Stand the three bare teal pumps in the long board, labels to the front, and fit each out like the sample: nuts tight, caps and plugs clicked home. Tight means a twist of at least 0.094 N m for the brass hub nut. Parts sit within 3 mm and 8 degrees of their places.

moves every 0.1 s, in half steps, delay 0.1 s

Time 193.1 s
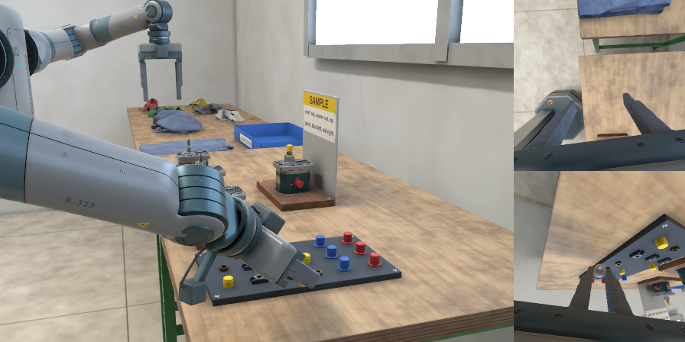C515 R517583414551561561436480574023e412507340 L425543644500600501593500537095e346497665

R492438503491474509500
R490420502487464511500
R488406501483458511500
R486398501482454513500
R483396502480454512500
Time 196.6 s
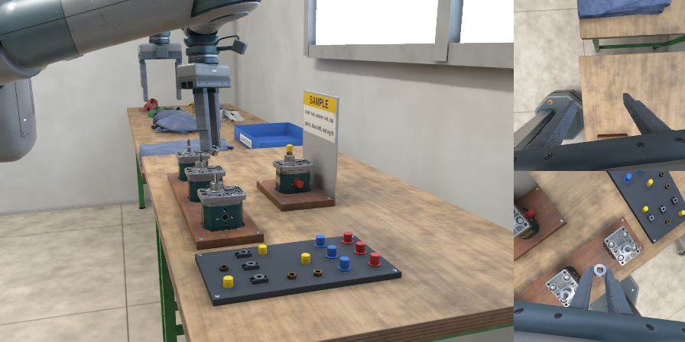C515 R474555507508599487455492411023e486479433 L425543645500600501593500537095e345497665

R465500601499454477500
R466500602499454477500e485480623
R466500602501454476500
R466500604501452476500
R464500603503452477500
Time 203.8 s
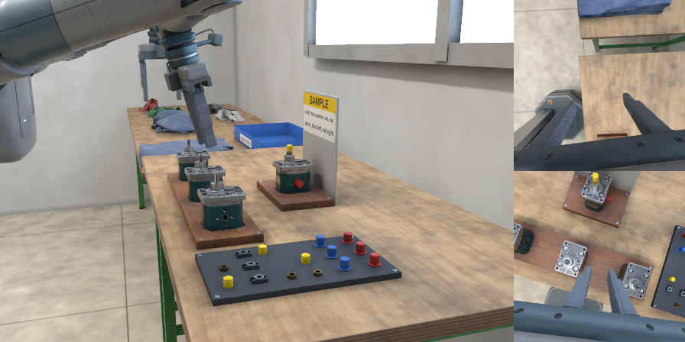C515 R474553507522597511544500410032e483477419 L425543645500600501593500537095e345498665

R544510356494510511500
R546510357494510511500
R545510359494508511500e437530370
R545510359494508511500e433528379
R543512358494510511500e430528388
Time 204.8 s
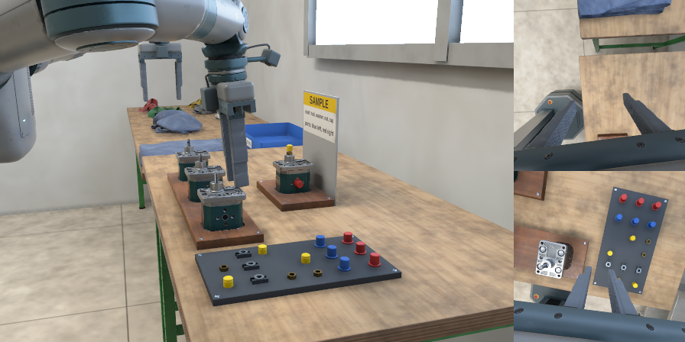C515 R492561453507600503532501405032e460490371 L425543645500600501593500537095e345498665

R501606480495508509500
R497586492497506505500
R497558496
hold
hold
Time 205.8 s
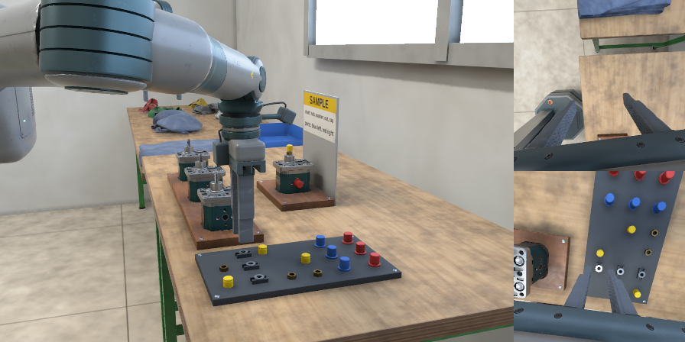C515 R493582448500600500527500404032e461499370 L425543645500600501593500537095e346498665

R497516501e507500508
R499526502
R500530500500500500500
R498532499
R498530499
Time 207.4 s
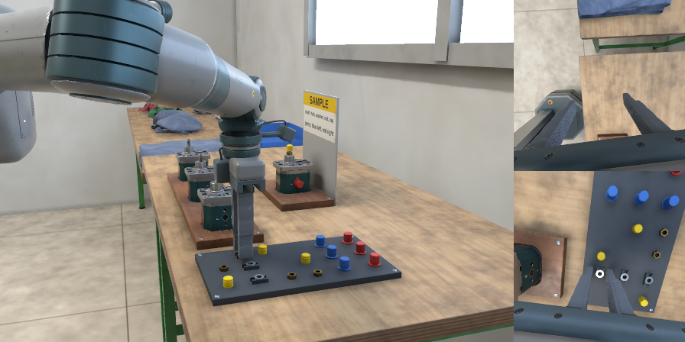C515 R493590448500600500527500404026e462501371 L425543645500600501593500537095e346498665

hold
hold
hold
R497492501
R497480501
R497458501
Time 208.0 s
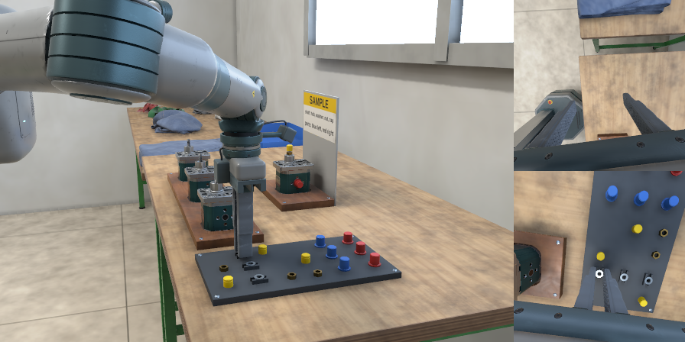C515 R493590448500600500527500404015e462501371 L425543645500600501593500537095e346498665

R499428502
R497398501
R496384500e494452499
R494374511e499444506
R488374532e515440528
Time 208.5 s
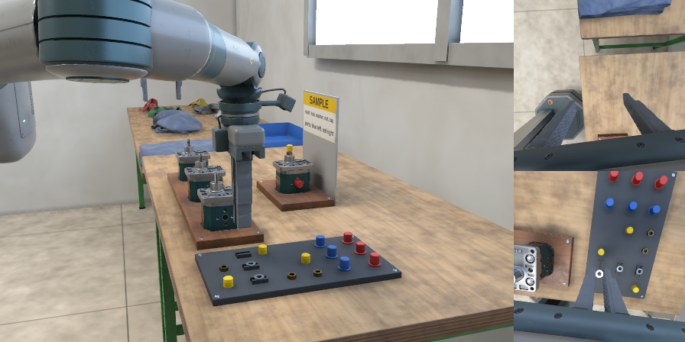C515 R493574449500600500526500404015e461497370 L425543645500600501593500537095e345498665

R478396563e531442548
R468430596
R459462621
R457484633
R454494639
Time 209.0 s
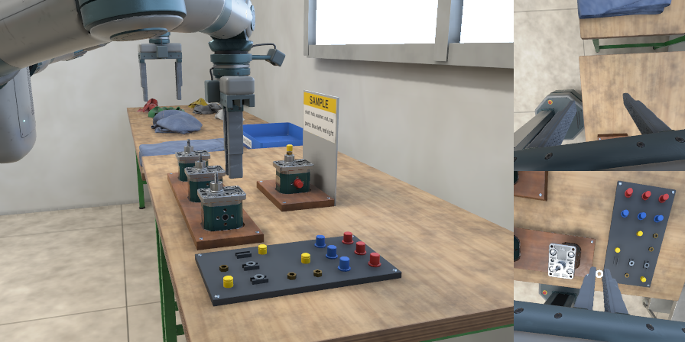C515 R487558467500600499526499404015e470485384 L425543645500600501593500537095e346498665

R452498638e566476632
R452498638e560476635
R452500638e553478639
R452500638e546484644
R452500638e540490648
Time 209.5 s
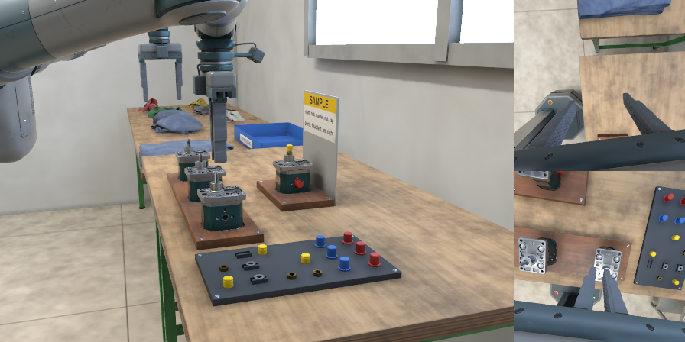C515 R480557492500600499526499404015e480481405 L425543645500600501593500537095e345498665

R454498639e531490652
R454498639e523492650
R454498639e515492648
R452498638e507496650
R452498638e500498647
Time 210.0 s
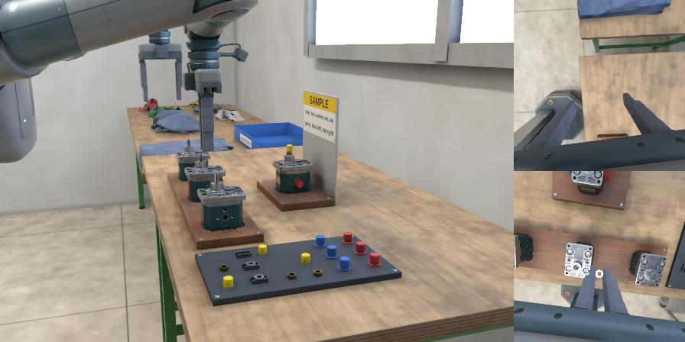C515 R471558519500600499527499404015e486478434 L425543645500600501593500537095e345498665

R453498636e491498647
R453498636
R453498636
R454498639
R454498639e461510642
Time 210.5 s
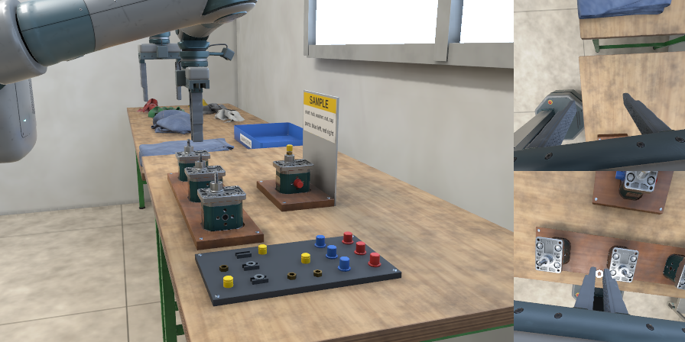C515 R462557547500600499526499404015e485478463 L425543645500600501593500537095e346498665

R454500634e456508635
R457500624e452510626
R464506603e458514602
R474516570
R486518540
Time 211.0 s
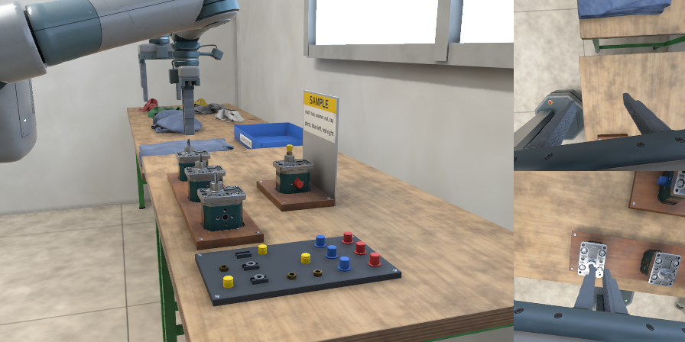C515 R454558572500600499527499404015e476479489 L425543645500600501593500537095e346498665

R493514517
hold
hold
hold
hold
R500500496
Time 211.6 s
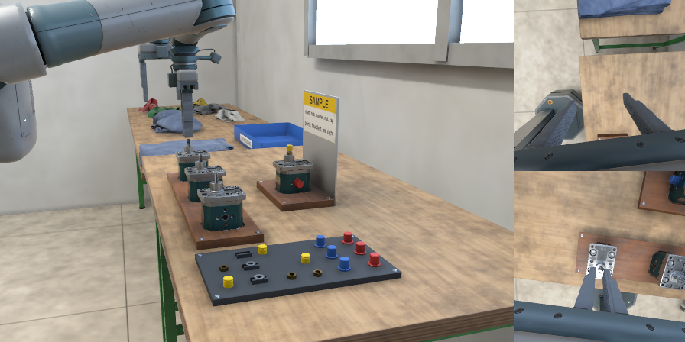C515 R453561576500600500527500404015e474481494 L425543645500600501593500537095e346497665

R499504493
R500510491
R499516493
R500514496
hold
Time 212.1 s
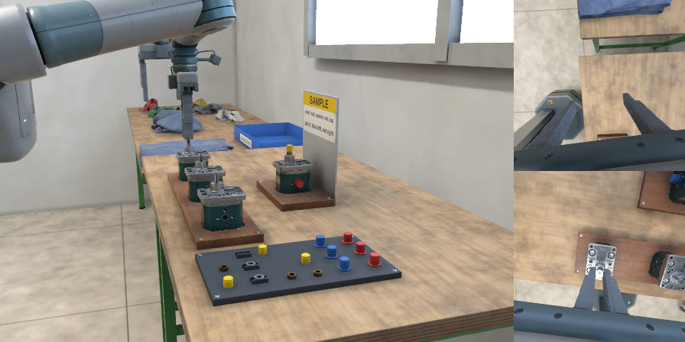C515 R453562575500600500527500404015e475482493 L425543645500600501593500537095e346497665

hold
hold
hold
R497508496
R497518496
R497522496
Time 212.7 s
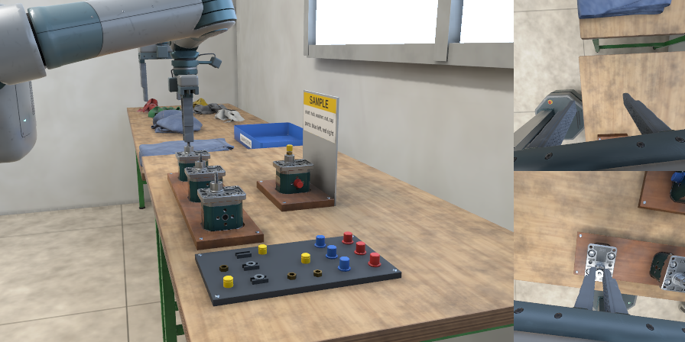C515 R453564575500600500527500404015e475484493 L425543645500600501593500537095e346497665

R499518497
R498510499500500500500
hold
hold
R499498497
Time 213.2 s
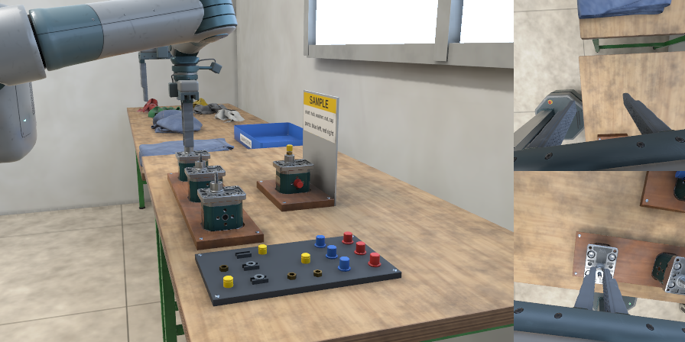C515 R453567575500600500526500404015e475485494 L425543645500600501593500537095e346497665

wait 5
R498498495
hold
hold
R499498497
hold
hold
R499498497500500500511
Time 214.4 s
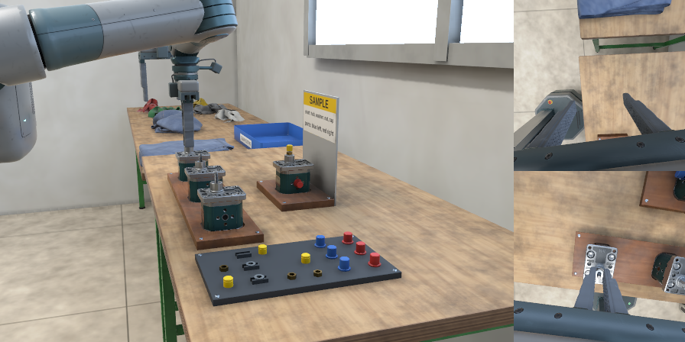C515 R454567575500600500527500404015e475485493 L425543645500600501593500537095e346497665

hold
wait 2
R497486496
R496462498
R501432489e497460489
R506406472e500444475
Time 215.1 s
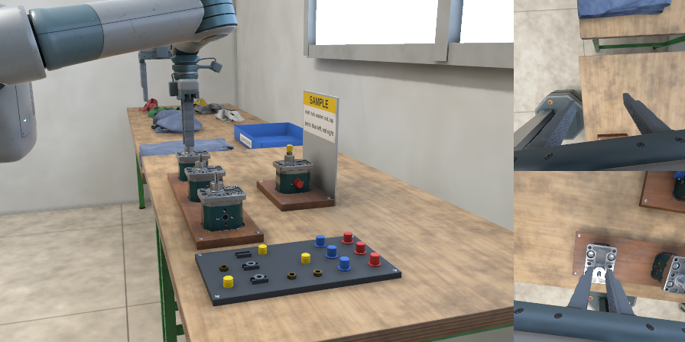C515 R454564575500600500527500404026e475483493 L425543645500600501593500537095e346497665

R517406439e513440441
R526432403e529458411
R538464373e541476384
R543488358e545492368
R544502352e541498359
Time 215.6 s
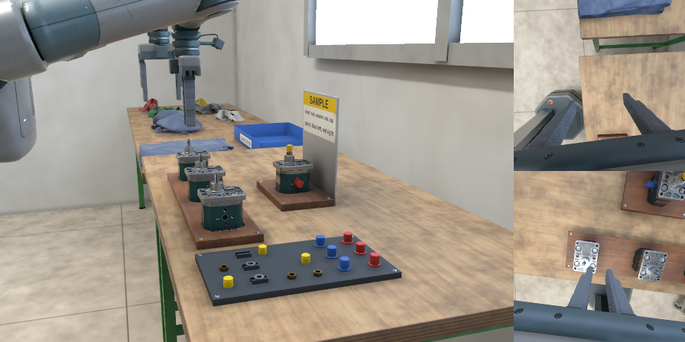C515 R457551563500600500527500404026e479475480 L425543645500600501593500537095e346497665

R543506351
R541508350
R541508350
R544510349e511514350
R544510349e502514350
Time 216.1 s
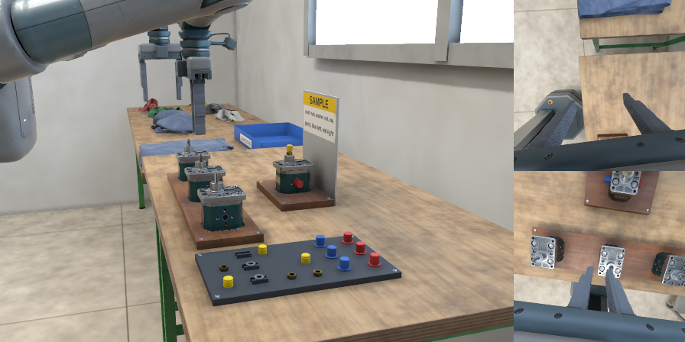C515 R466552534500600500527500404026e486475451 L425543645500600501593500537095e345497665

R544508349e493514350
R544508349e485518348
R544508349e476518349
R544508349
R543508351
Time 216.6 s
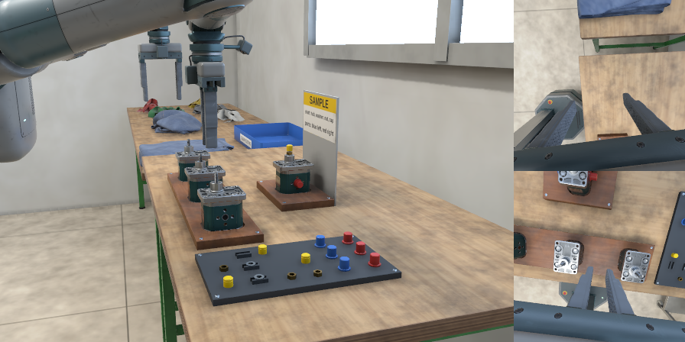C515 R475554505500600500527500404026e484478420 L425543645500600501593500537095e345497665

R543508351
R543508351e444528362
R544508349e437528367
R544508349e429526372
R544508349
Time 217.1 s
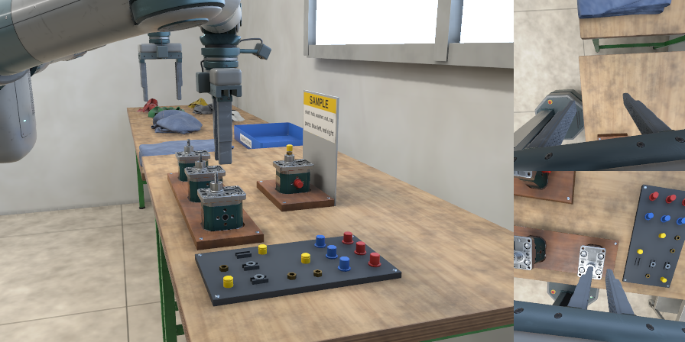C515 R484556476500600500527500404026e474484391 L425543645500600501593500537095e345498665

R544510352
R544512352
R541530361
R534560380e438540429
R524592411e459542453
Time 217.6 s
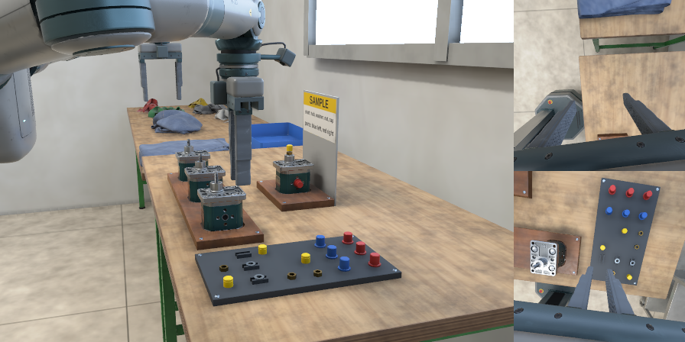C515 R493558447499600500527501404026e459491369 L425543645500600501593500537095e345498665

R515614447e481542476
R506612476e498536495
R500592491e505530503
R499562497
R496532498
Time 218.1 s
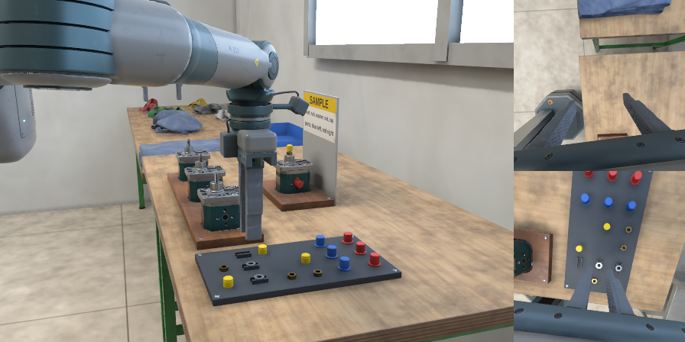C515 R496578436499600500527500404026e454498363 L425543645500600501593500537095e346498665

hold
hold
R498500499
hold
hold
hold
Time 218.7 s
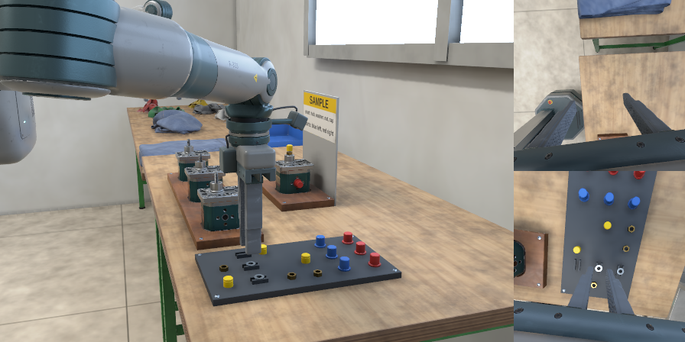C515 R496582436500600500527500404026e454500363 L425543645500600501593500537095e346498665

hold
R497498501
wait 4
R498508499501498498500
R498518499
R498526499
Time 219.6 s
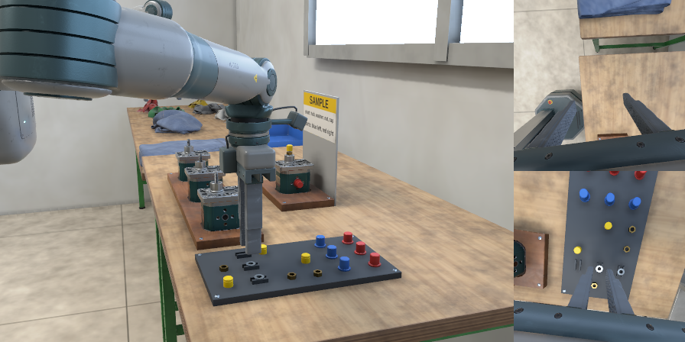C515 R496583436500600500527500404026e454500363 L425543645500600501593500537095e346498665

R498530499
R498530499
R498528499
R498520499
hold
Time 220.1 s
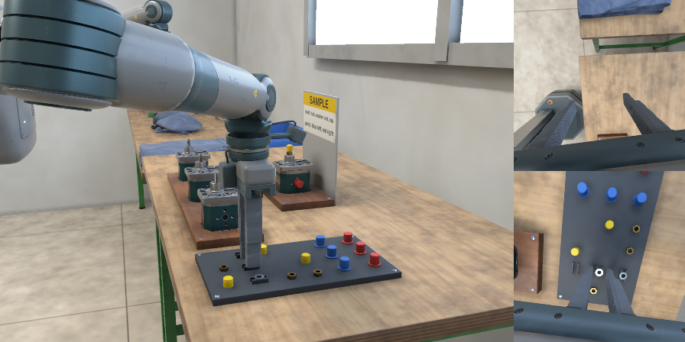C515 R496588436500600500527500404026e455502364 L425543645500600501593500537095e346498665

hold
R498500499
hold
hold
R498498499500500500474
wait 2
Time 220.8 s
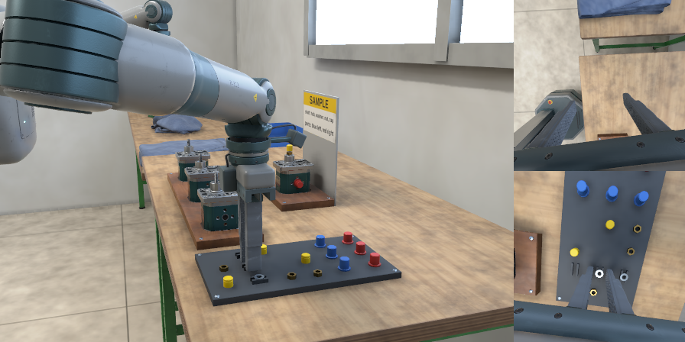C515 R496589436500600500527500404024e455503364 L425543645500600501593500537095e346498665

hold
R498492499
R498480499
R498458499
R498430499
R497400501
R496386500
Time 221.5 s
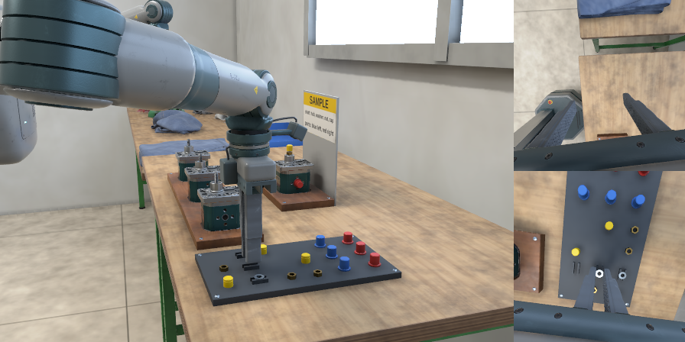C515 R496585436500600500527500404015e454501363 L425543644499600501593500537095e346498665

R493374512e502450505
R488374532
R478394563
R466428595
R458462618
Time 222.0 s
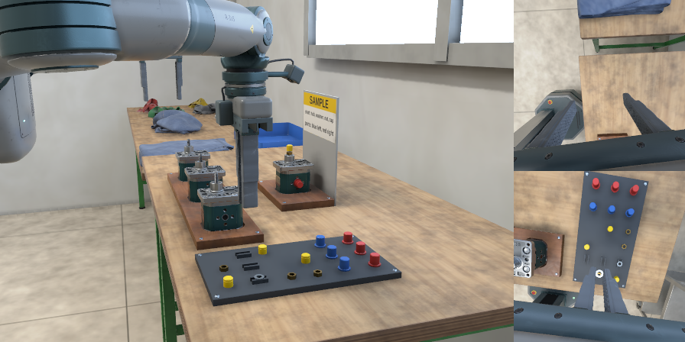C515 R495562440501600500527500404015e455493365 L425543644500600501593500537095e346498665

R455484632e576470592
R453494636e577468604
R452498638
R451498637
R451498639
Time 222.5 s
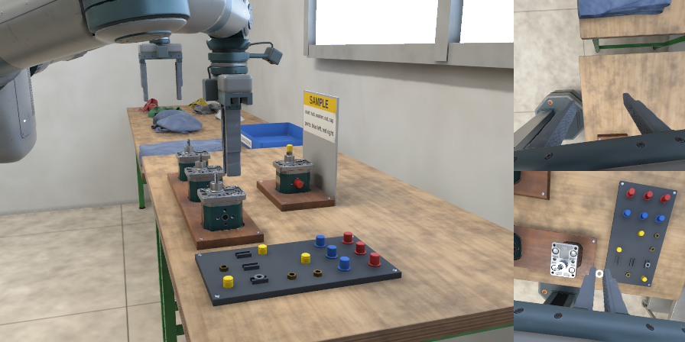C515 R487557465500600499527499404015e469486382 L425543645499600501593500537095e346498665

R451498639e563480633
R452500638e557482636
R452498638e549480643
R452498638e542484644
R451498637e534486647
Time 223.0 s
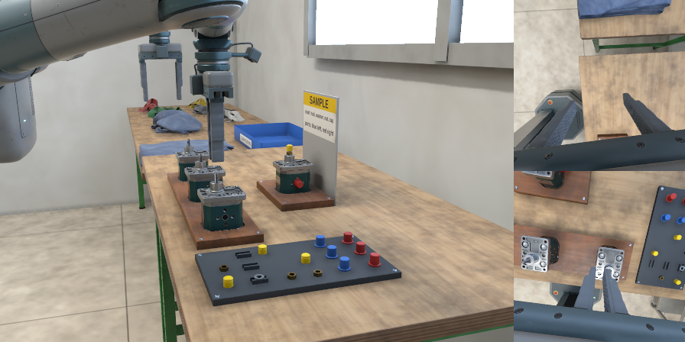C515 R478557493500600499527499404015e482482408 L425543645500600501593500537095e345498665

R451498637e525490649
R453500631e518492643
R457500624
R465506601
R473516572
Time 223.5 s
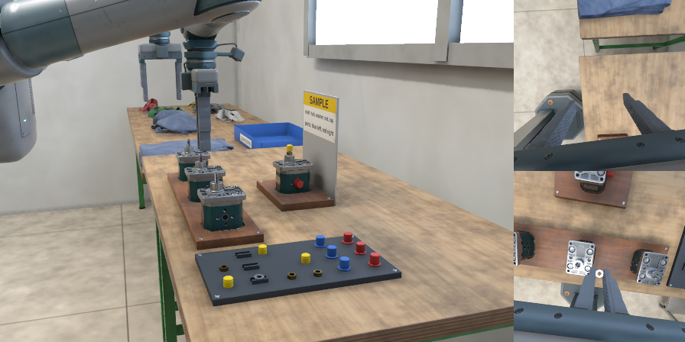C515 R469557520500600499527499404015e487479437 L425543645500600501593500537095e345498665

R484520539
R492514516
R495506504
hold
hold
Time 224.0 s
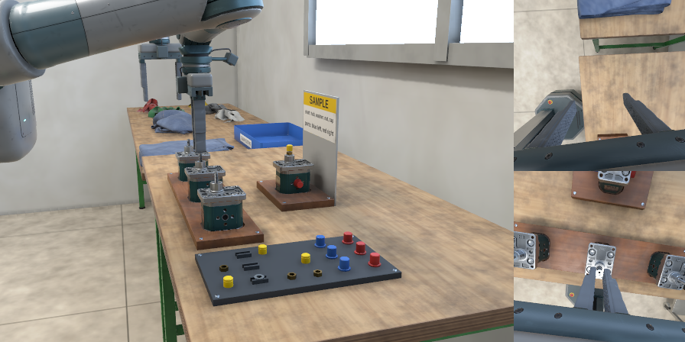C515 R466560529500600500527500404015e487481448 L425543645500600501593500537095e346497665

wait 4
R500498496
hold
R500498496
hold
hold
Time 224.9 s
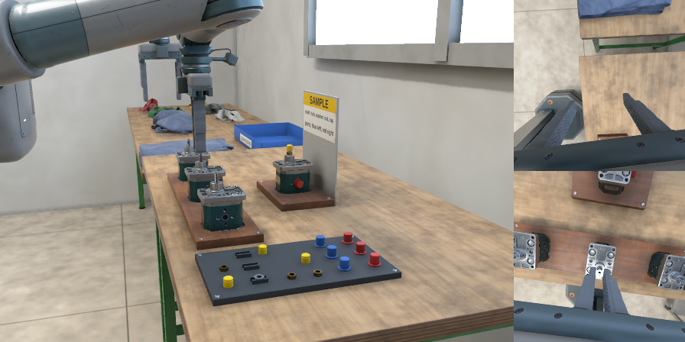C515 R466560529500600500527500404015e487481448 L425543645500600501593500537095e345497665

R497502496
R497504496
R497512496
R499516497
R499514497
hold
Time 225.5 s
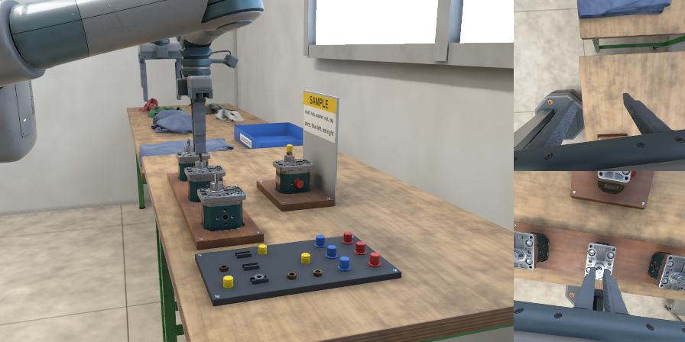C515 R466562529500600500527500404015e487482447 L425543645500600501593500537095e345497665

hold
R497500496
hold
hold
R499510497
R499520497
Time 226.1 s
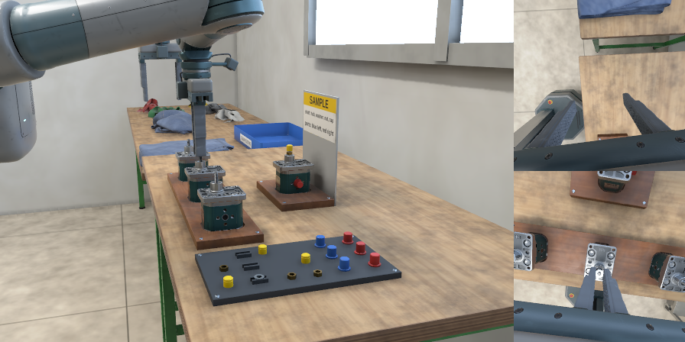C515 R466563529500600500527500404015e488483447 L425543645500600501593500537095e345497665

R499522497
R499518497
hold
hold
hold
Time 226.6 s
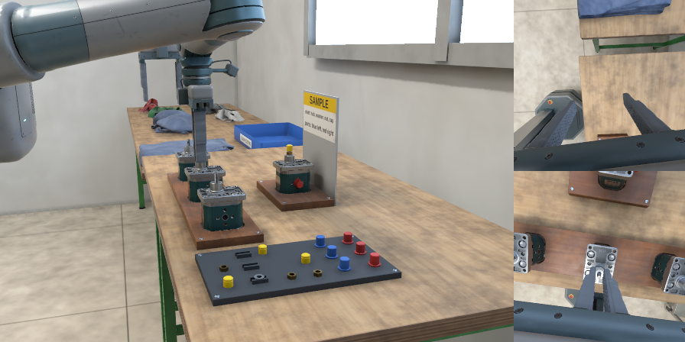C515 R466567529500600500527500404015e488485448 L425543645500600501593500537095e345497665

hold
R499498497500500500511
hold
hold
hold
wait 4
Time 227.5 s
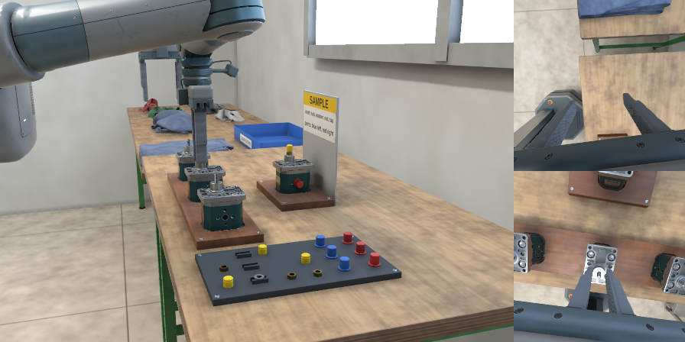C515 R466567529500600500527500404026e488485448 L425543645500600501593500537095e346497665

R496486498
R496464498e496476500
R501436489e492458485
R508410472e488444467
R516412443
R526436408
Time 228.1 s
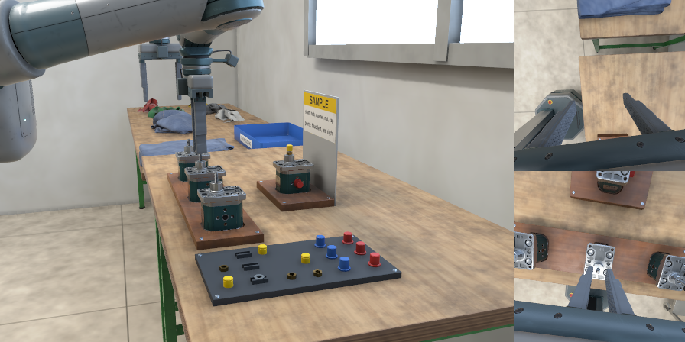C515 R467559528500600500527500404026e487480446 L425543645500600501593500537095e345497665

R535472378
R541498361e487514357
R543512358e480522354
R542518355e472526352
R542520355e465532357
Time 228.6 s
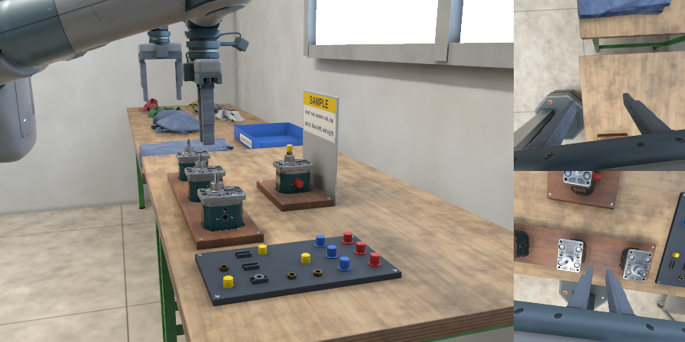C515 R474552506500600501527500404026e484478422 L425543645500600501593500537095e346497665

R542520355e457534355
R542520355e449536360
R542520355e441532367
R542520355e436532373
R542520355e430534380
